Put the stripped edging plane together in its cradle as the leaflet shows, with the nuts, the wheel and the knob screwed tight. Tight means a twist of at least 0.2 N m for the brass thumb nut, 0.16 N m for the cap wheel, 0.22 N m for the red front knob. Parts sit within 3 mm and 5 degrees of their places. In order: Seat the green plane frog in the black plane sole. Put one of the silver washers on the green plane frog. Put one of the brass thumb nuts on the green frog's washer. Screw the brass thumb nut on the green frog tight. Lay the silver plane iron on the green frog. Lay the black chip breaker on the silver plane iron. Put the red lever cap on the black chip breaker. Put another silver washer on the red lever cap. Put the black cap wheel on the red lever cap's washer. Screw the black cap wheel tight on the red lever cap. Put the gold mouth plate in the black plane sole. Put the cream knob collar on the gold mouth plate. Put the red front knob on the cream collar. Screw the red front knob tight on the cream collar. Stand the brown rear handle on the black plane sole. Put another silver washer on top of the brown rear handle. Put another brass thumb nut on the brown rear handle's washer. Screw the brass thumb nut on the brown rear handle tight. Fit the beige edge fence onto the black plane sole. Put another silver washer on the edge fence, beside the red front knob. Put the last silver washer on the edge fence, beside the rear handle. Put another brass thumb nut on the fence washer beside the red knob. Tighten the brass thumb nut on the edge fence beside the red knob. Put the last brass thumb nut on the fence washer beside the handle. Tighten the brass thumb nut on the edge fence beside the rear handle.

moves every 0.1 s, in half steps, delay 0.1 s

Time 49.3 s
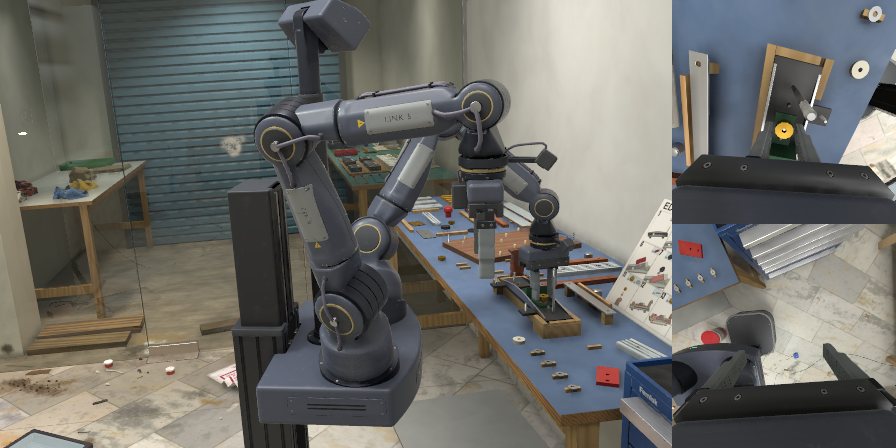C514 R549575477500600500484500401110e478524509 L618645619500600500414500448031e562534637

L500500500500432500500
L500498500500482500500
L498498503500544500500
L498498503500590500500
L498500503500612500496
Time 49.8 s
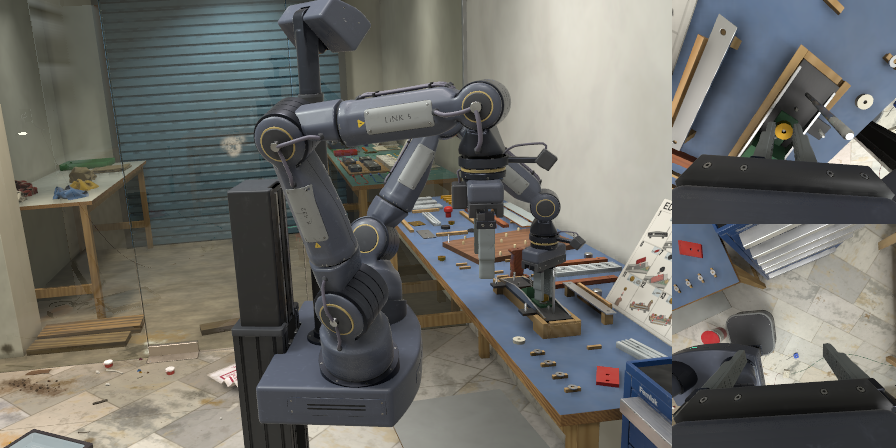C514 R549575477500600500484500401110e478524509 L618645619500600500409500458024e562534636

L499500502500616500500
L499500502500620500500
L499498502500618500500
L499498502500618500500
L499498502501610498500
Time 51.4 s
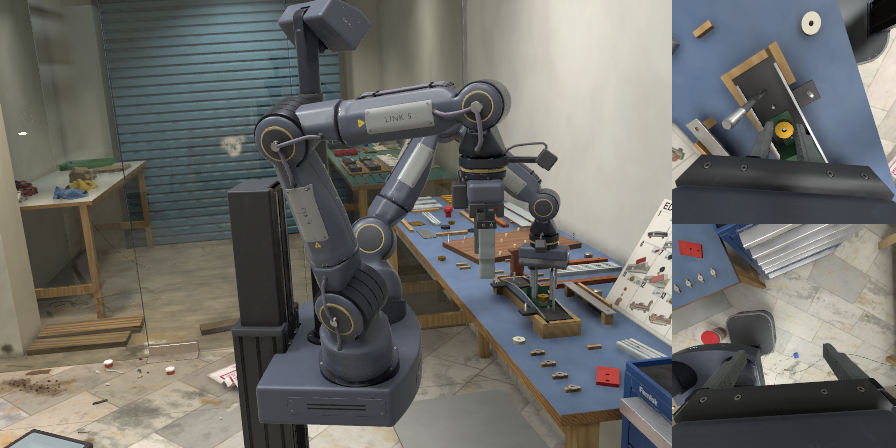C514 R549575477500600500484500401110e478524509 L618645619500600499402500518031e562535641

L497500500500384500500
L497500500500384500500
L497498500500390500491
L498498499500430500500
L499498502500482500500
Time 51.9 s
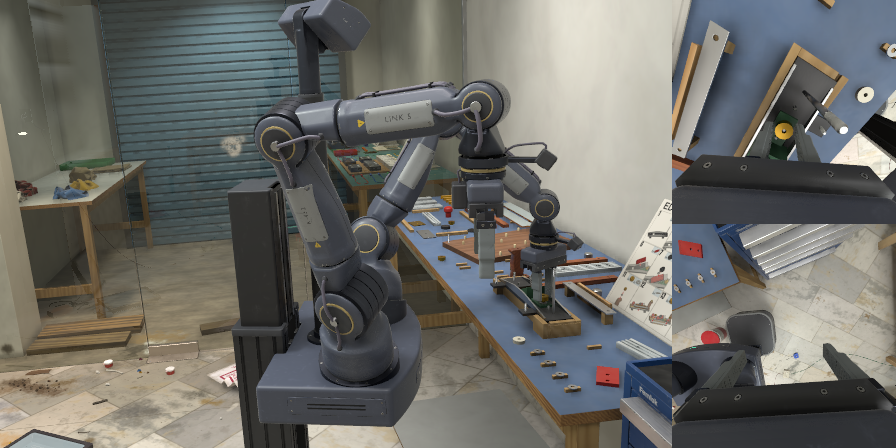C514 R549575477500600500484500401110e478524509 L618645619500600500423500436031e562534634

L499500502500544500500
L499500502500588500500
L499500502500612500495
L499498502500616500500
L499498502500618500500
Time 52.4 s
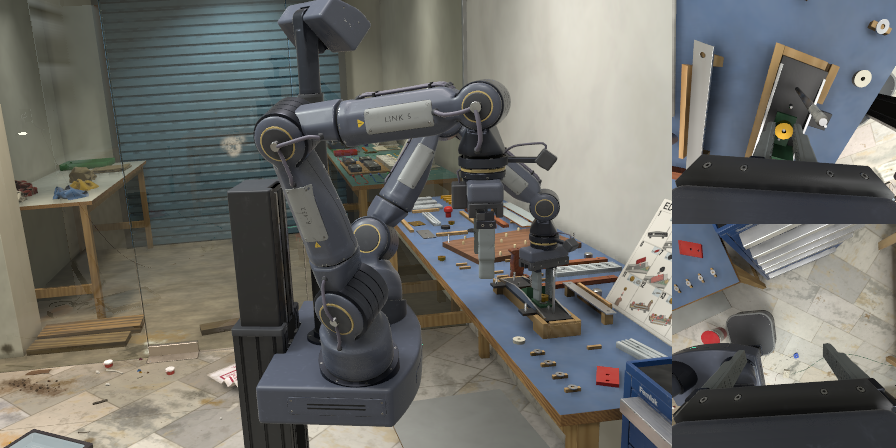C514 R549575477500600500484500401110e478524509 L618646619500600500400500498024e563535640

L499498502501616498500
L499498502501616498500e503508522
L497498500500610500515
L497498500500568500507
L497498500500518500500
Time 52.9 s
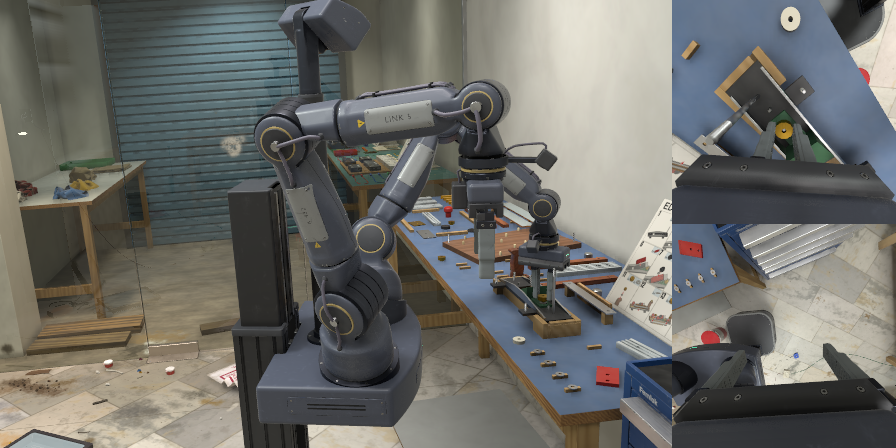C514 R549575477500600500484500401110e478524509 L618646619500600500434500575024e563537646

L498500499500458500500
L500500500500410500500
L500500500498386499500
L497498500498384499500
L497498500500382500500
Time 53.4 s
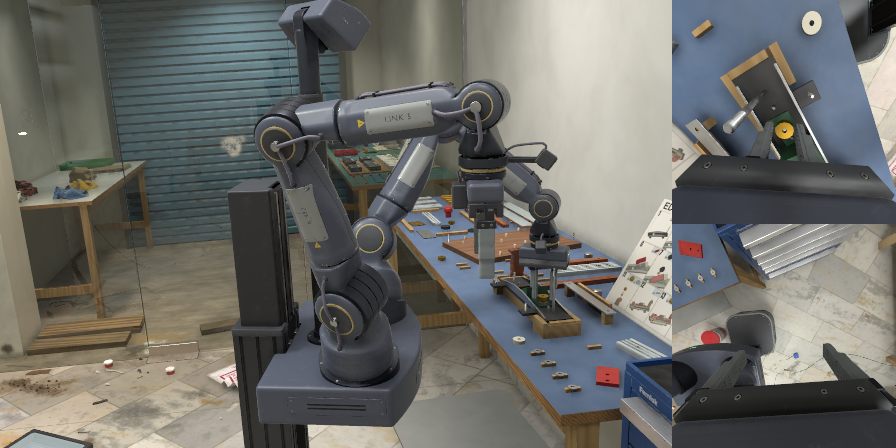C514 R549575477500600500484500401110e478524509 L618646619500600500404500528031e562535642

L497498500499384502500
L499500502500382500500e498492460
L499498502500392500490
L498498499500430500500
L497498500500482500500
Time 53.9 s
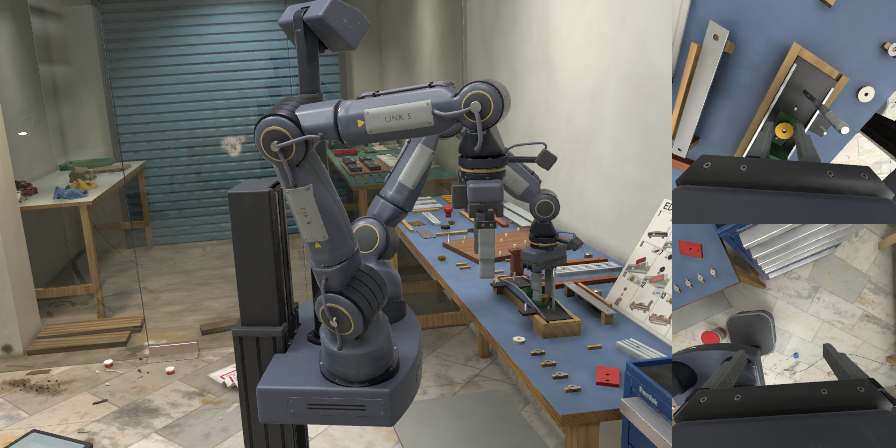C514 R549575477500600500484500401110e478524509 L618645619500600500426500433028e562534634

L499500502500544500500
L499500502500590500500
L499500502500610500500
L499500502500616500496
L499500502500618500500
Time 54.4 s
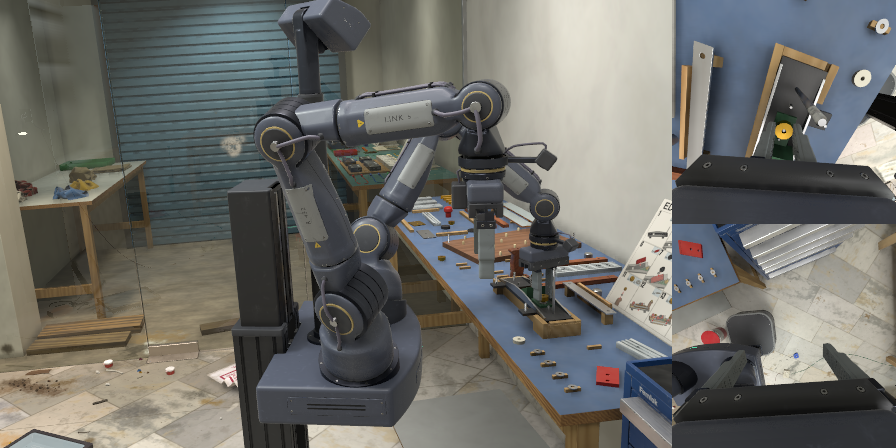C514 R549575477500600500484500401110e478524509 L618645619500600500401500487024e563535640

L499500502501616498500
L499500502501616498500
L499500502500608500500
L500500503500574500500
hold
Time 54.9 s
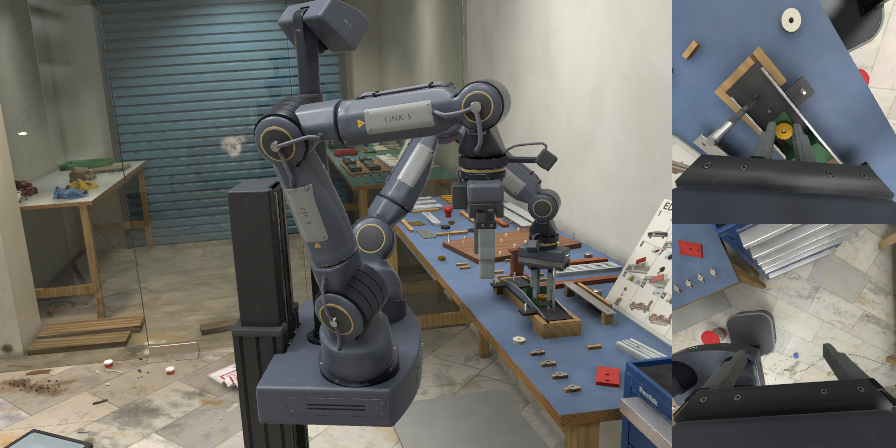C514 R549575477500600500484500401110e478524509 L617646619499600500437500578024e563537647

hold
hold
L499498502500500500500
hold
hold
hold
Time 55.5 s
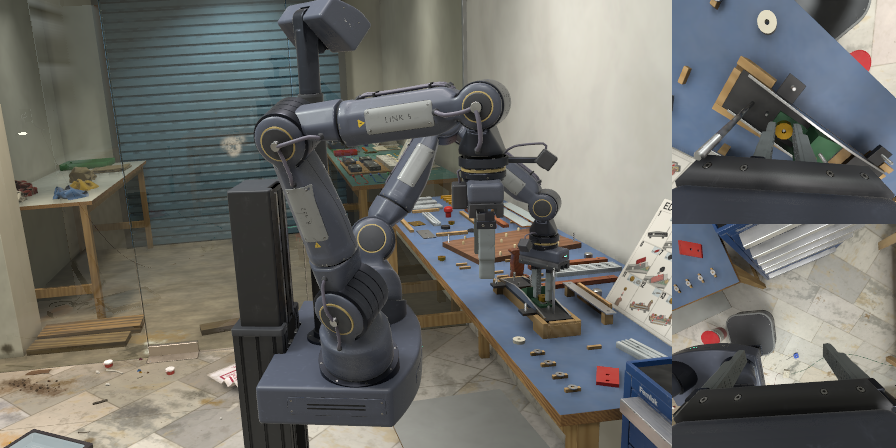C514 R549575477500600500484500401110e478524509 L617646619499600500440500580024e563537647

L497498500500500500500
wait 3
L499498502500496500515
L500500503498486499507
L500500503500450497500
L500500503501410498500
L498500499500388500500
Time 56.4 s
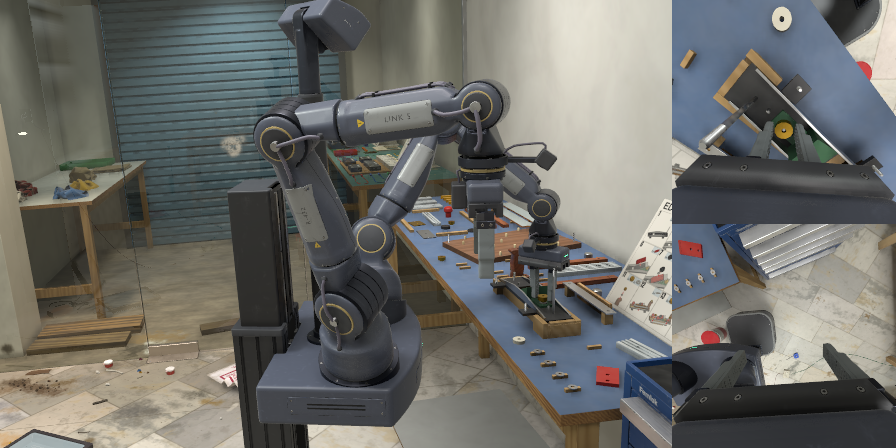C514 R549575477500600500484500401110e478524509 L618646619500600500417500556031e563536645

L498498499499382502500
L497498500499382502500
L499498502500384500500
L497500500500384500500
L497498500500390500491
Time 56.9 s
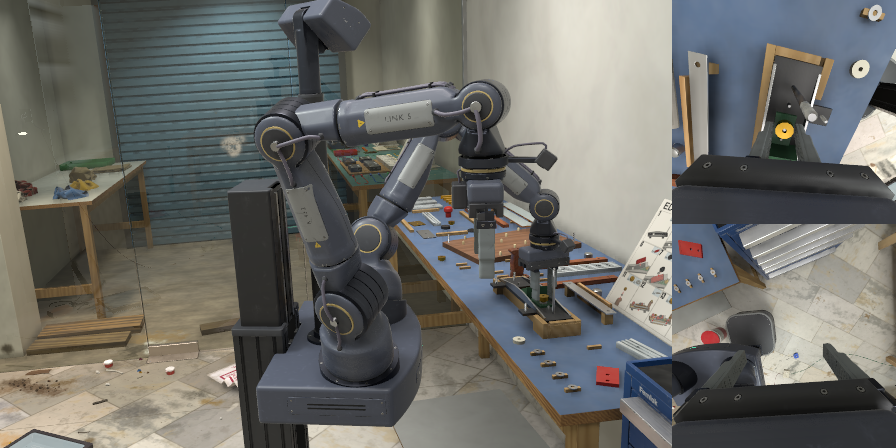C514 R549575477500600500484500401110e478524509 L618646619500600500410500457031e562534638

L499498502500432500500
L500498500500482500500
L499500502500544500500
L499500502500590500500
L499500502500612500496
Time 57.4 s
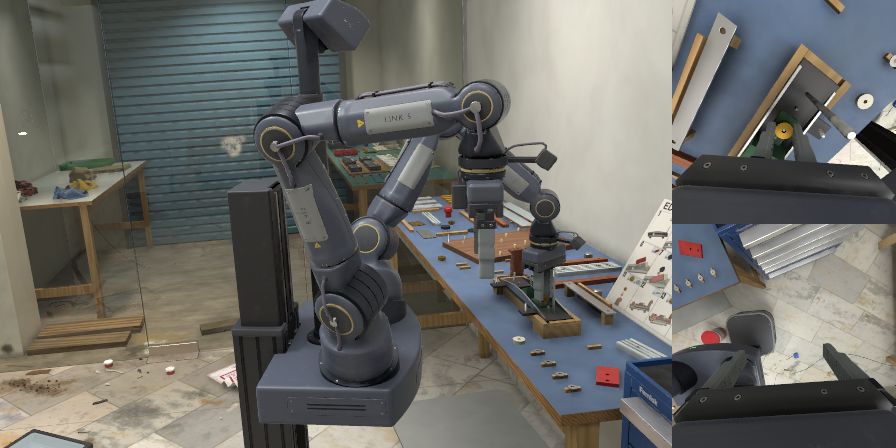C514 R549575477500600500484500401110e478524509 L618646619500600500410500457024e562535638

L499500502501618498500
L499500502501618498500
L499500502500618500500e503508522
L499500502500618500500
L499500502500608500514
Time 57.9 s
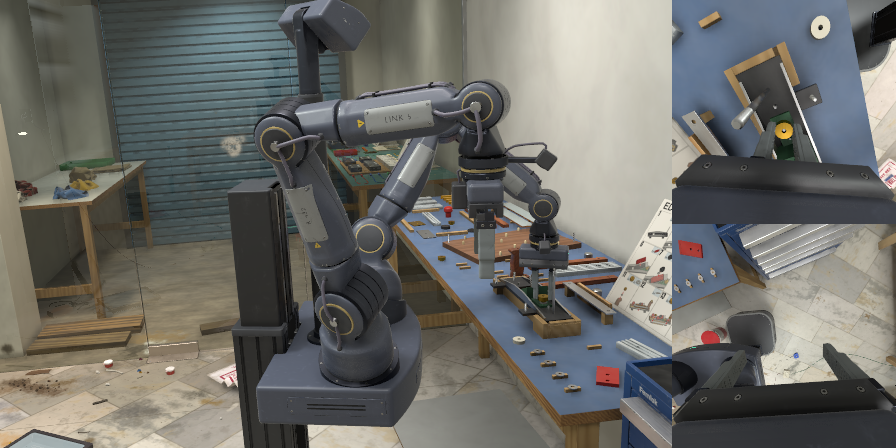C514 R549575477500600500484500401110e478524509 L618646619500600500417500556024e563537645

L499498502500570500507
L499498502498518499500
L499498502498458499500
L499500502500410500500
L498500499500388500500
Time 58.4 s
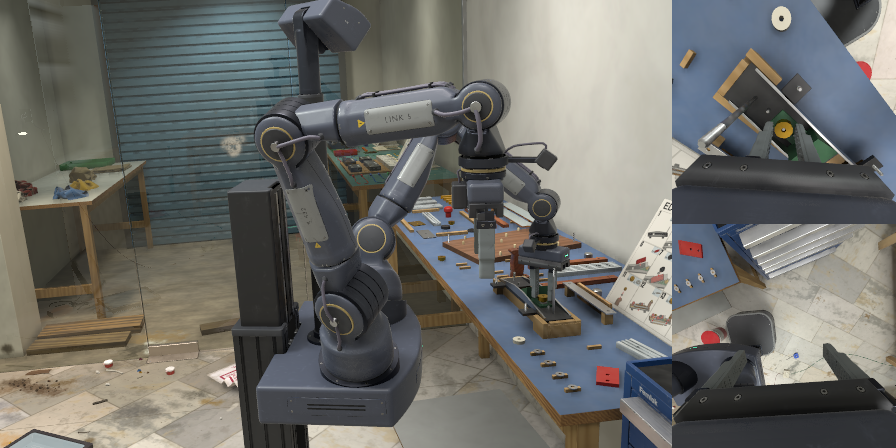C514 R549575477500600500484500401110e478524509 L618646620500600500417500556031e563537645

L498498499500382500500
L498498499500382500500
L498498499500382500500
L497500500500384500500
L497498500500392500491
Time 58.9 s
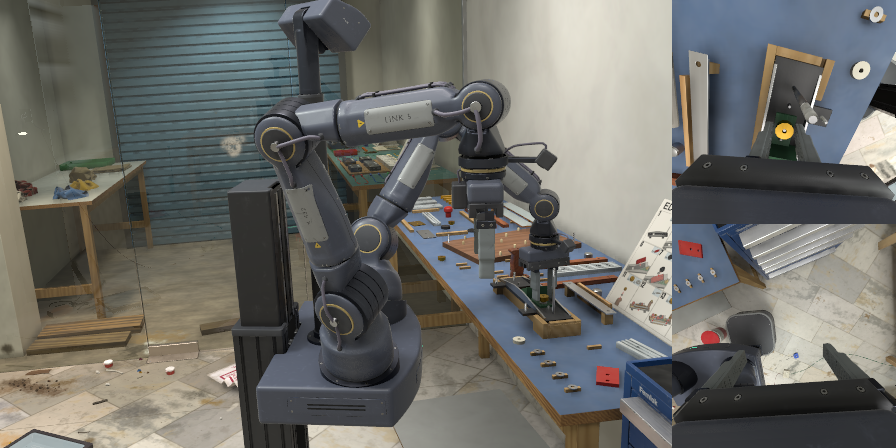C514 R549575477500600500484500401110e478524509 L618646619500600500409500458031e562535638

L497498500500430500500
L499498502500482500500
L499500502500544500500
L499500502500590500495
L499500502500612500500
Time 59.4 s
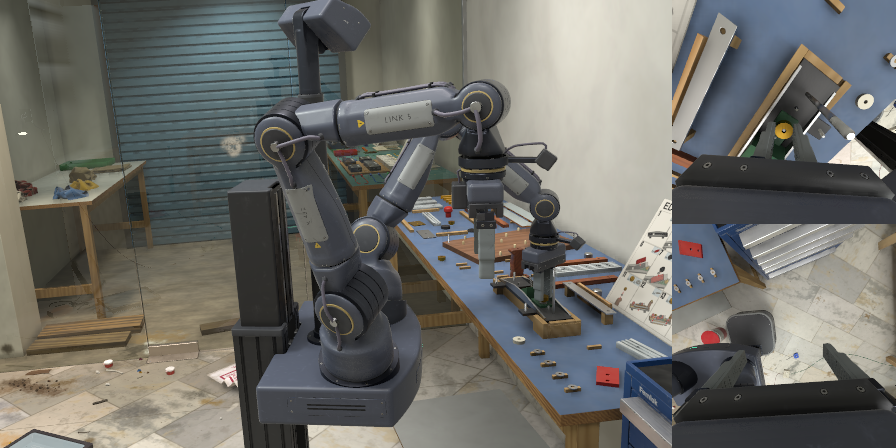C514 R549575477500600500484500401110e478524509 L618646619500600500406500467024e562535638

L499500502500618500500
L499500502500618500500e504508524
L499500502500618500500
L499500502500616500500
L499500502500610500500
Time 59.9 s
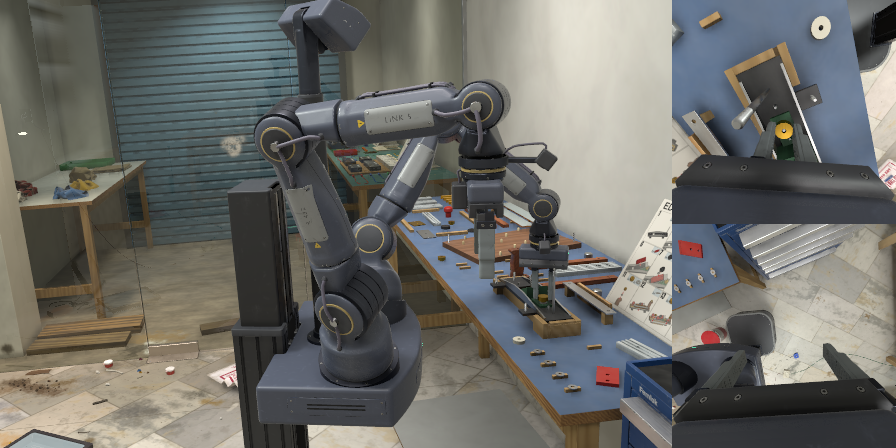C514 R549575477500600500484500401110e478524509 L618646619500600500423500564024e563537645

L499500502500570500500
L499500502500530500500
hold
hold
L499500502500498500515
L499500502500488500507
